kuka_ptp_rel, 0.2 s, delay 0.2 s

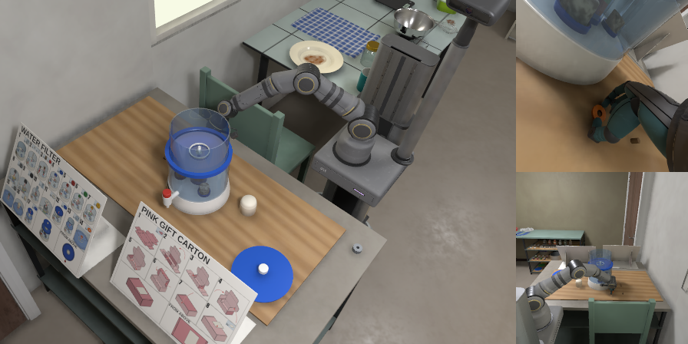R joints 67 55 11 76 37 25 -73, 409 -447 8, 0 0 -100, 94 -34 0, 14, tips 13 21 90, 14 56 91, 5 37 54. Torso joints 488. Base. Camera 1317 350 1317, -57 -34 -75, -61 78 11

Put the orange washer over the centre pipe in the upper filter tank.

PTP_REL {A1 -1.06, A2 -3.42, A3 -1.38, A4 0.52, A5 -0.88, A6 2.43, A7 2.70}
GRIP(0.0)
SET_thumb({thumb_x 0.2, thumb_y 1.4, thumb_z 0.2})
